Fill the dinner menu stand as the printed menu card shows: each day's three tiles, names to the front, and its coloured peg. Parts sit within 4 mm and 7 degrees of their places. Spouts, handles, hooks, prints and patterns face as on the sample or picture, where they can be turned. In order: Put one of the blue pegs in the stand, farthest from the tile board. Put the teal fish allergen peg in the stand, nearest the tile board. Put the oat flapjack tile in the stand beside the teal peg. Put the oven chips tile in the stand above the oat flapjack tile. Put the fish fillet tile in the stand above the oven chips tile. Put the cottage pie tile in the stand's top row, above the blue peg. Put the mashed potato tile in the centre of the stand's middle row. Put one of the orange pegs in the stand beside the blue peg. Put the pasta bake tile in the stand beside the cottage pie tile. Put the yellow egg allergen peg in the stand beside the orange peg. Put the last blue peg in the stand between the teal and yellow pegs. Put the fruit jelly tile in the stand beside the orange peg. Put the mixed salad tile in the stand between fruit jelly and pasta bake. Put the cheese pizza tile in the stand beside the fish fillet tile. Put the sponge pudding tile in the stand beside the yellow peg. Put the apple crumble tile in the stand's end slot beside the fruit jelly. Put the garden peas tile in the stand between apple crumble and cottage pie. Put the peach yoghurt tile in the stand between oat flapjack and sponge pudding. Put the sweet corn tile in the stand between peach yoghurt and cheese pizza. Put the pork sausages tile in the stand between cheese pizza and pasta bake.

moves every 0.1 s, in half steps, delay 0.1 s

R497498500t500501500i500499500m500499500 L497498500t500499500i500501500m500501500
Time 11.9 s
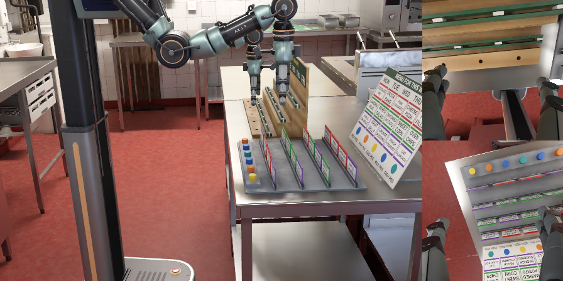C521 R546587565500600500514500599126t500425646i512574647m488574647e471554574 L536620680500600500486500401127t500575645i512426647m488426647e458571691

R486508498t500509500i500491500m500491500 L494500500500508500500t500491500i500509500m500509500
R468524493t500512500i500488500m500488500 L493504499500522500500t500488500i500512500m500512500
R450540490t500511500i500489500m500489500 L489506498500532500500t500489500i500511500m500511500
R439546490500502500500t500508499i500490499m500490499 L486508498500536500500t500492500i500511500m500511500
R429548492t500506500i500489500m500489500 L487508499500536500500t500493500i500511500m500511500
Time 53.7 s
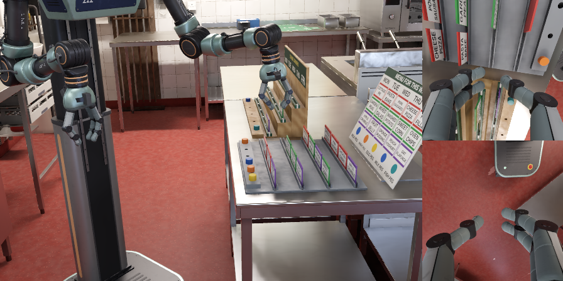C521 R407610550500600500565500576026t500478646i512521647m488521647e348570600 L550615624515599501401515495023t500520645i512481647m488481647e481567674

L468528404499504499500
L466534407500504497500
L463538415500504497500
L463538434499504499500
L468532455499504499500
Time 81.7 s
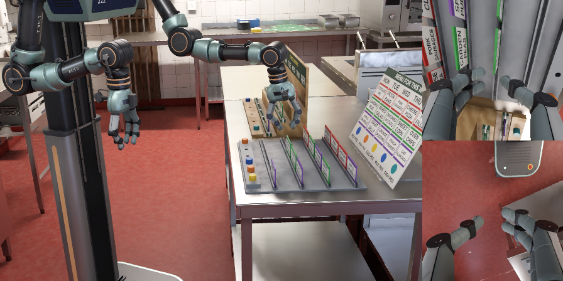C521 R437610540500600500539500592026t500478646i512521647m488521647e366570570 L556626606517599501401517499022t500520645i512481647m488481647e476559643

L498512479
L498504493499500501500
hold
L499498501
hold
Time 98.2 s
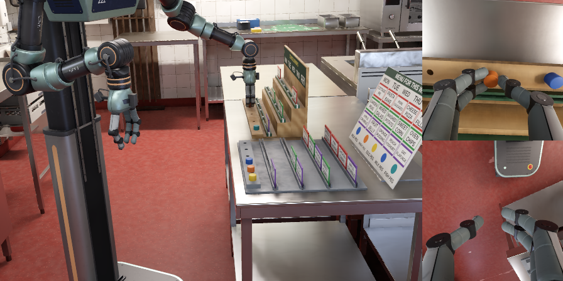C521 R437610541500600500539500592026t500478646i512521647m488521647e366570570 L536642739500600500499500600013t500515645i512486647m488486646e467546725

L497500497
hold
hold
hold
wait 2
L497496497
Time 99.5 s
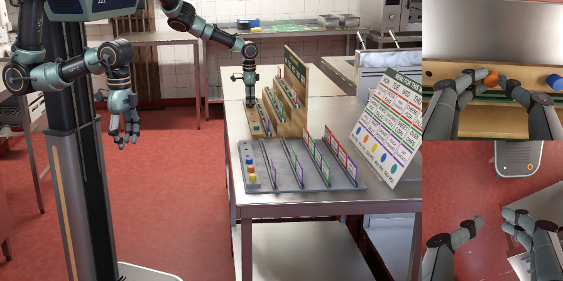C521 R437610541500600500539500592026t500478646i512521647m488521647e366570570 L536643738500600500499500600014t500516645i512486647m488486646e467546724

Lt500503500i500496500m500496500
L497496500t500504500i500495500m500495500
L497484500t500505500i500495500m500494500
L499470499m500496500
L499456489501492499500t500502500
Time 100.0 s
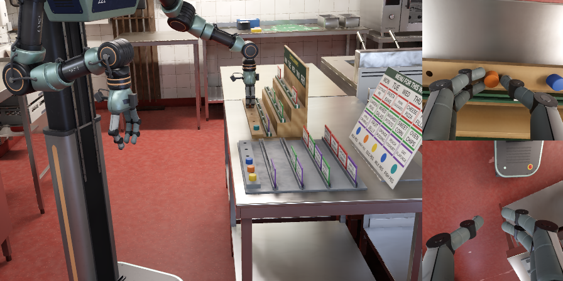C521 R437610541500600500539500592026t500478646i512521647m488521647e366570570 L536641738500600500499500600025t500522645i512480647m488480646e466545726

L503448473501484496500
L510446444500476494500
L514450419498468493500
L516456404497464492500
L518462400497462492500
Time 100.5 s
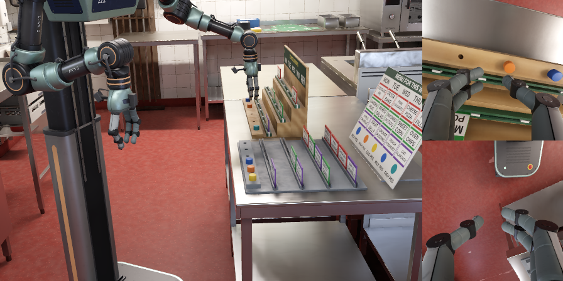C521 R437610541500600500539500592026t500478646i512521647m488521647e366570570 L539629725505600501479501598028t500523645i512479647m488479646e463540732

L517468397497462492500
L517470394495464490500
L514472394494464492500
L514474392494462492500
L516478390494462492500
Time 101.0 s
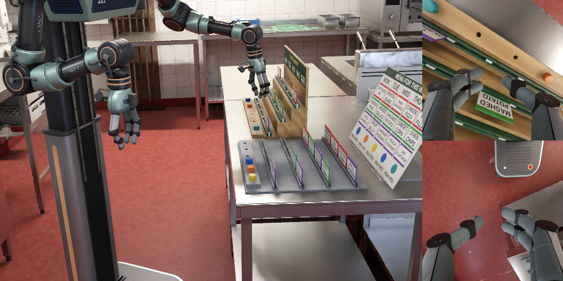C521 R437610541500600500539500592026t500478646i512521647m488521647e366570570 L544622700512599500451506587028t500523645i512479647m488478646e463547725

L517482392494464489500
L517484394492464490500
L519486396492464490500
L523490394492464490500
L526496397492464490500
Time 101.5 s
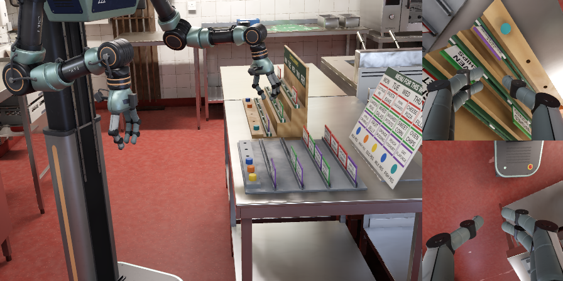C521 R437610541500600500539500592026t500478646i512521647m488521647e366570570 L549617671521598499425516564028t500523645i512479647m488478646e464563703

L532502396491464492500
L535508399491466492500
L540516399491466489500
L543522407491466489500
L548528411488464489500
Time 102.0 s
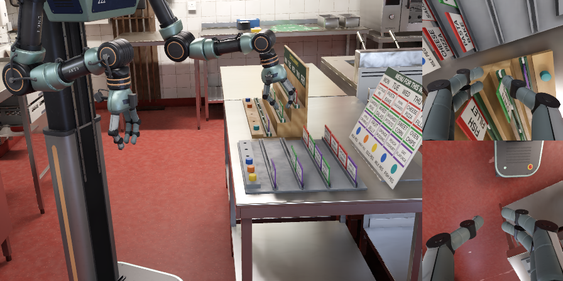C521 R437610541500600500539500592026t500478646i512521647m488521647e366570570 L560620641529596500409528531028t500523645i512479647m488478646e470567668

L548532420490466491500
L545532430490472491500
L537526447491478492500
L525520466493484493500
L516514482496490496500
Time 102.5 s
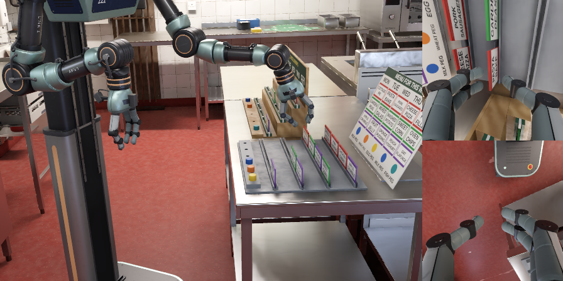C521 R437610541500600500539500592026t500478646i512521647m488521647e366570570 L572628623536593501407536505028t500523645i512479647m488478646e479561654

L507506495
hold
hold
hold
hold
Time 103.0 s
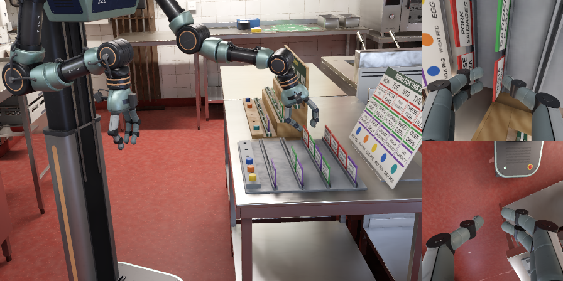C521 R437610541500600500539500592026t500478646i512521647m488521647e366570570 L575630620537593501407537500028t500523645i512479647m488478646e481559652

hold
L497498503
L499498504
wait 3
L500504500497498500500t500495500i500505500m500505500
L501512501
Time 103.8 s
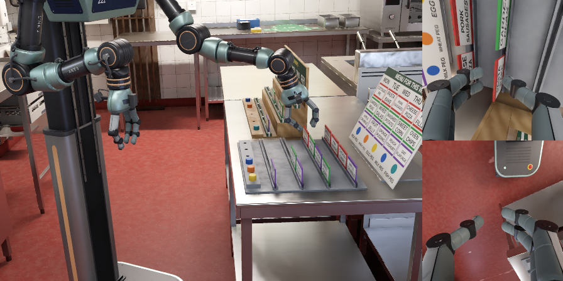C521 R437610541500600500539500592026t500478646i512521647m488521647e366570570 L575630621537593501407537500028t500523645i512479647m488479646e482559652

L500518503i500505500
L497520500t500495500i500505500m500505500
L497514500i500505500m500505500
L497508500t500496500i500505500m500505500
L499504501t500495500i500505500m500505500
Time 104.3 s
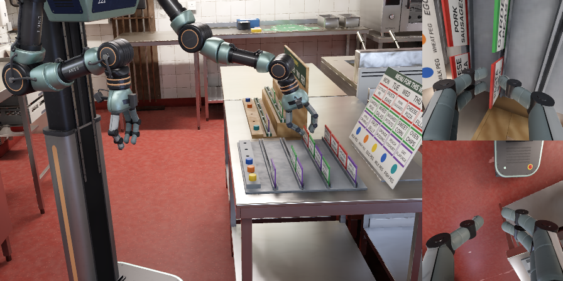C521 R437610541500600500539500592026t500478646i512521647m488521647e366570570 L575635621537593500407537499012t500515645i512487647m488486647e483557651

L499502501i500505500m500505500
Lt500495500i500505500m500505500
L499494501t500495500i500505500m500505500
L497482500t500501500i500501500m500502500
L496470502t500497498i500503498m500503498
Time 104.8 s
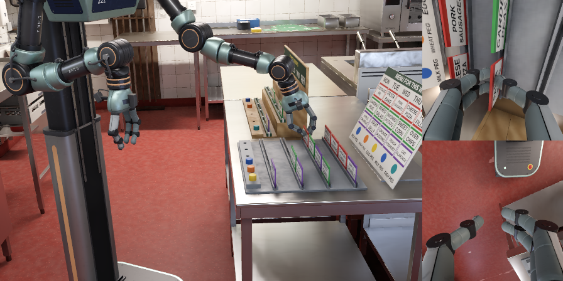C521 R437610541500600500539500592026t500478646i512521647m488521647e366570570 L575635621537593500407537499003t500511646i512492648m488491647e483558652

L492452506t500493496i500506497m500505497
L484436512501500501500t500489495i500507496m500506497
L469422526503500503500
L457418542503500503500t500491496i500506498
L451418558503498503500
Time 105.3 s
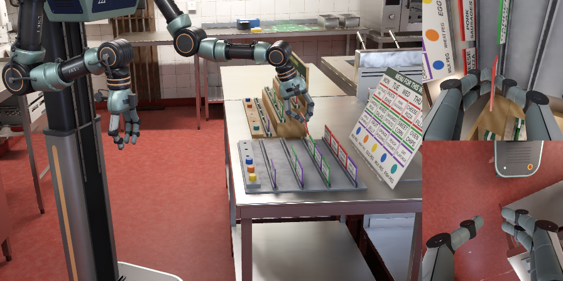C521 R437610541500600500539500592026t500478646i512521647m488521647e366570570 L572622623536593501407536500000t500510645i512493646m488493646e477562655

L451428569506498503500
L457440583
L469454594503500503500
L481464604503498503500
L491478608503498503500
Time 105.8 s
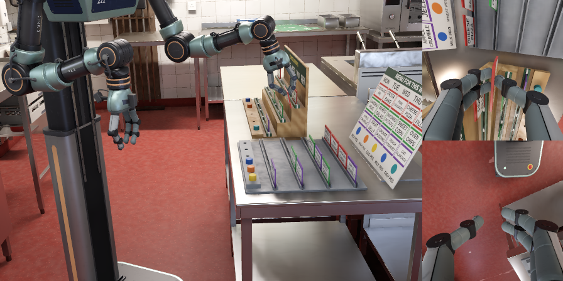C521 R437610541500600500539499592026t500478646i512521647m488521647e366570570 L560603646535594504406535500000t500510645i512493646m488493646e469568677

L497484613503500503500
L500490610502500504500
L501492609
L501492609501498501500
L498490609
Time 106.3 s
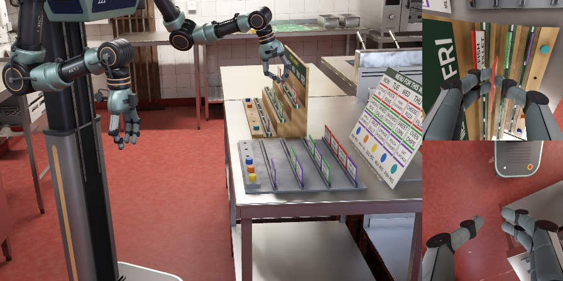C521 R437610541500600500539500592026t500478646i512521647m488521647e366570570 L560600673532594506405532500000t500510645i512493646m488493646e470560704

L497490611501500501500
L496490609501500501500
L496492612
L499496612
L504500609
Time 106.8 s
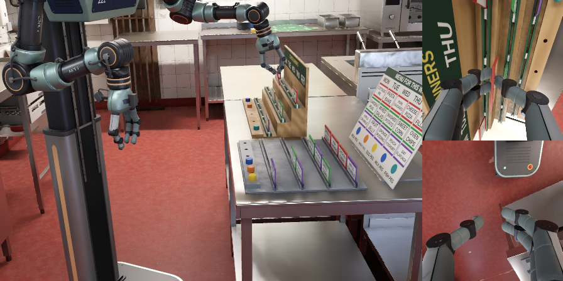C521 R437610541500600500539500592026t500478646i512521647m488521647e366570570 L559599706531595507405531500000t500510645i512493646m488493646e469531735

L514506604
L521512599
L525518579
L526520561
L520518534
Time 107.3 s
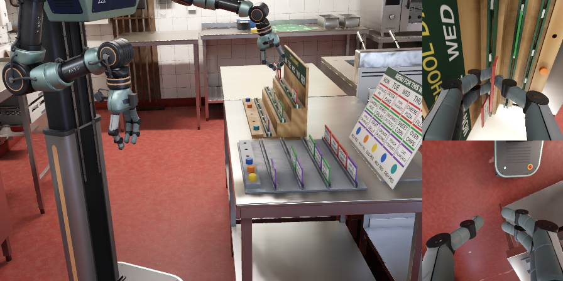C521 R437610541500600500539500592026t500478646i512521647m488521647e366570570 L564602730531595507405531500000t500510645i512493646m488493646e470525738

L513512515
L506506503
hold
hold
hold
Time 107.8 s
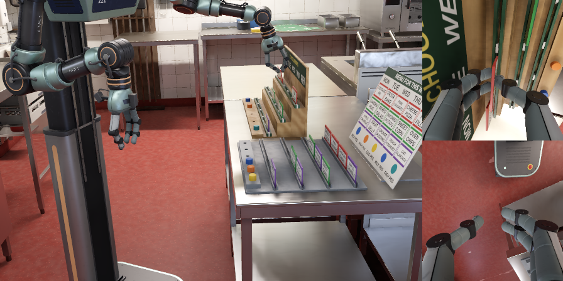C521 R437610541500600500539500592026t500478646i512521647m488521647e366570570 L568605735531595507405531500000t500510645i512493646m488493646e472531734

hold
hold
L497496497
hold
L497496497
hold
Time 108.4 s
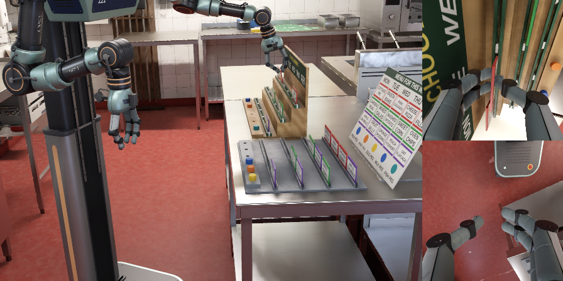C521 R437610541500600500539500592026t500478646i512521647m488521647e366570570 L568605734531595507405531500000t500510645i512493646m488493646e472531734

hold
L499498499500498497500
L501498499
L501500499501498499500
L499502499
L498506496500500497500
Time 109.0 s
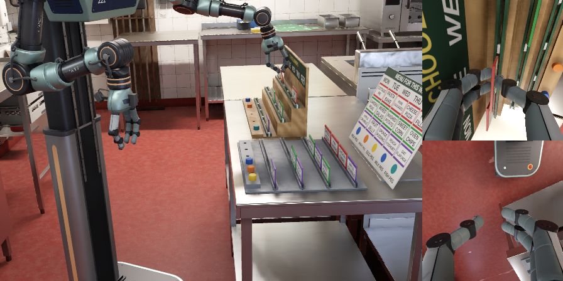C521 R437610541500600500539500592026t500478646i512521647m488521647e366570570 L568606734532594508405533499000t500510645i512493646m488493646e472532733

L498510493
L500510497497500494500
L503504503495500490500
L504502504494496489500
L503502503494492489500
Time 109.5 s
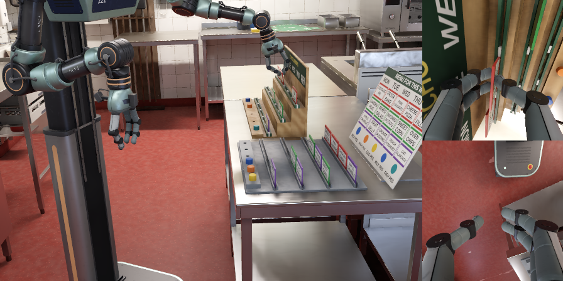C521 R437610541500600500539500592026t500478646i512521647m488521647e366570570 L569608734536593506407537498000t500510645i512493646m488493646e471533733

L504504501494488489500
L503504500497486492500
L501502499500490494500
hold
Li500506497m500509496
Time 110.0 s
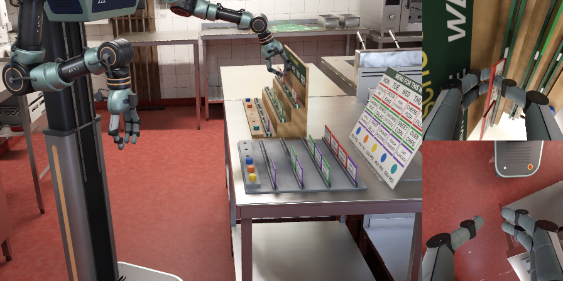C521 R437610541500600500539500592026t500478646i512521647m488521647e366570570 L571609735543590506411544488000t500509644i512493646m488491647e470533734

hold
Lt500494498i500505498m500507497
L499498499500496497500t500498499i500502499m500502499
L497500500500494494500t500501500i500499500m500499500
L494500500499496489500t500502500i500498500m500498500
L494500500500498482500t500504500i500497500m500497500
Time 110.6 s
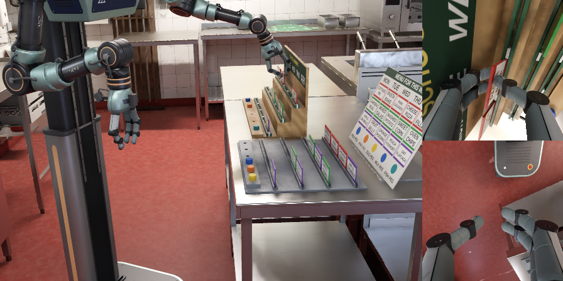C521 R437610541500600500539500592026t500478646i512521647m488521647e366570570 L571610735547588507413547486004t500510644i512491647m488488647e468532735

L494500500502502480500t500504500i500496500m500497500
L496498499501504484500t500504500
L497498497499504489500t500501500i500496500m500498499
Lt500501501i500497500
L497496497500500500500
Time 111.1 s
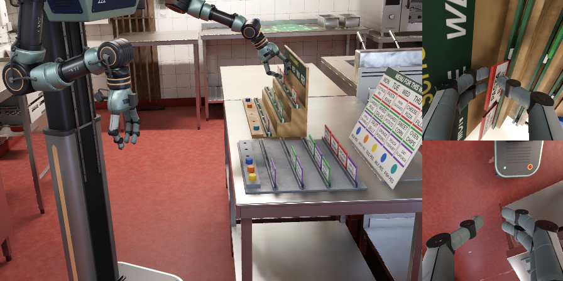C521 R437610541500600500539500592026t500478646i512521647m488521647e366570570 L571610735557582506419558488012t500515645i512487647m488485647e465530738

hold
Lt500501500
hold
L496492502500508500500
L494486500500514500500
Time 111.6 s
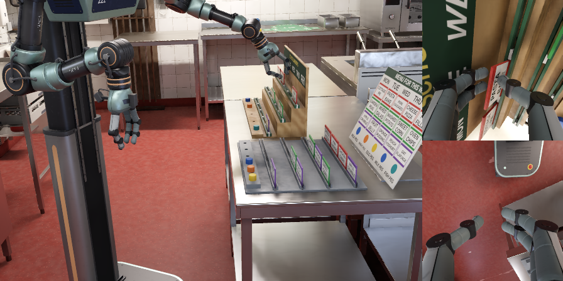C521 R437610541500600500539500592026t500478646i512521647m488521647e366570570 L571610735557582505419557489014t500516645i512486647m488485646e465529738

L494476500
L493470499500504500500
L490470499500502506500
L486474498499500510500
L489484498499500507500
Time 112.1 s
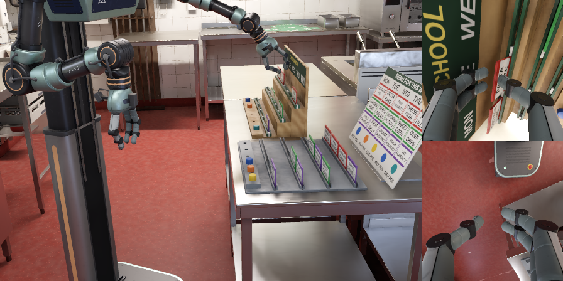C521 R437610541500600500539500592026t500478646i512521647m488521647e366570570 L569603735554584503416554493014t500516645i512486647m488485646e467518742

hold
hold
hold
L494498486503502503500t500504500i500496500m500497500
L490502467504508504500t500511500i500488500m500489500
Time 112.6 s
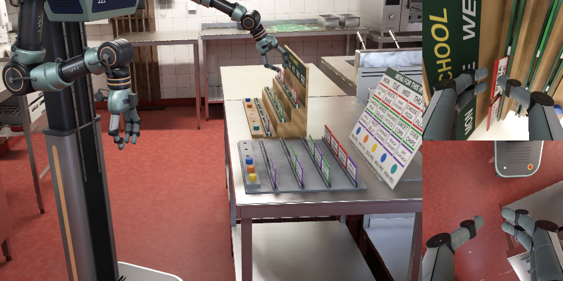C521 R437610541500600500539500592026t500478646i512521647m488521647e366570570 L568603734552585503415552494015t500517645i512485647m488484646e467517742

L484504440507516507500
L479508416513522509500
L475512399515526513500
L475512394515526513500
L477512391513528512500
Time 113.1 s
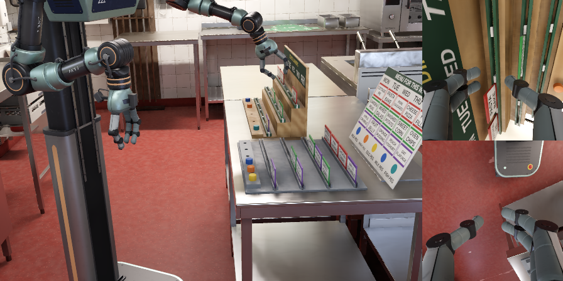C521 R437610541500600500539500592026t500478646i512521647m488521647e366570570 L563606712544590502411543516036t500527645i512474647m488474646e465532736

L479514389512530514500
L480516388512530514500
L482514389512530514500
L484514389511530515500
L486512390509530514500
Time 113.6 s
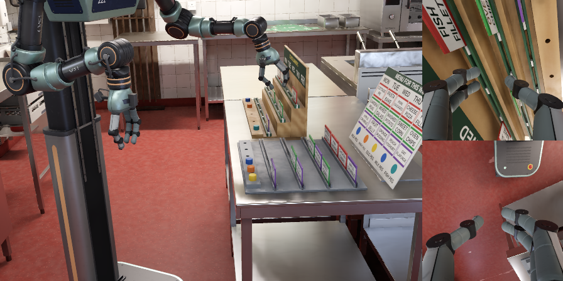C521 R437610541500600500539500592026t500478646i512521647m488521647e366570570 L559611682533594502415529545036t500527645i512474647m488474646e466556713

L486514390509530514500
L484516389509530514500
L480518391508530512500
L476524395506532514500
L472530399506532514500
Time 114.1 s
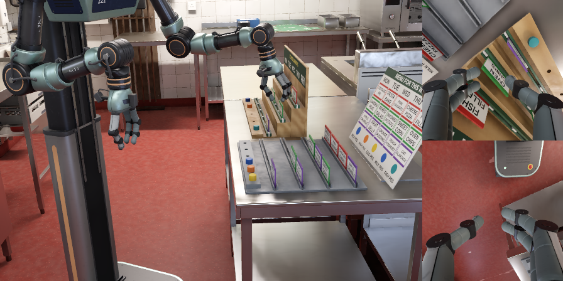C521 R437610541500600500539500592026t500478646i512521647m488521647e366570570 L554616653521598501429514569036t500527645i512474647m488474646e468567682

L471532404505530512500
L469532421503526511500
L471530439503522508500
L477526466500514506500
L482518484500508503500
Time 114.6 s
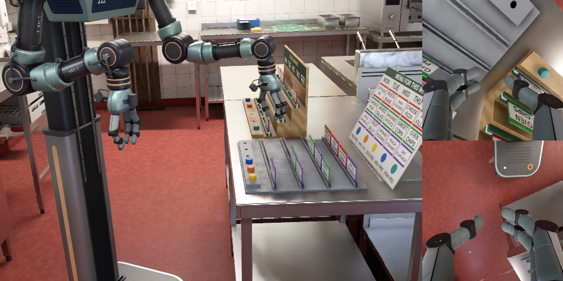C521 R437610540500600500539500592026t500478646i512521647m488521647e366570570 L547625634512599501445506583036t500527645i512474647m488474646e467568664

hold
hold
hold
L499500501
B500500499
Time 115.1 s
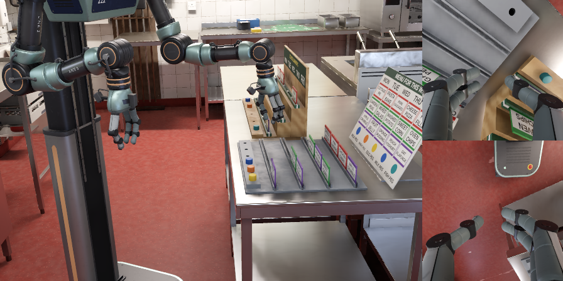C521 R437610541500600500539500592026t500478646i512521647m488521647e366570570 L546626633512599501447505584036t500527645i512474647m488474646e466569664

B501495490
B502487473
B503478456
B504472444
B504469439
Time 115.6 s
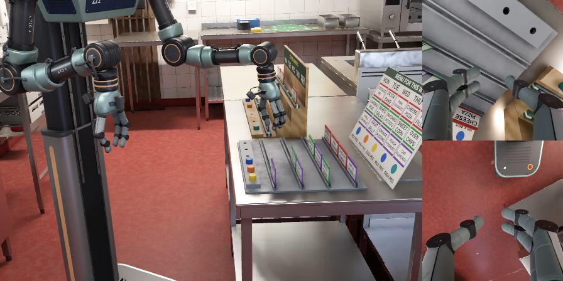C521 R425609530500600500549500587026t500478646i512521647m488521647e357570566 L544627609511599499457506590036t500527645i512474647m488474646e468569647

B504470440
B503475450
B502483464
B501492482
L503500511
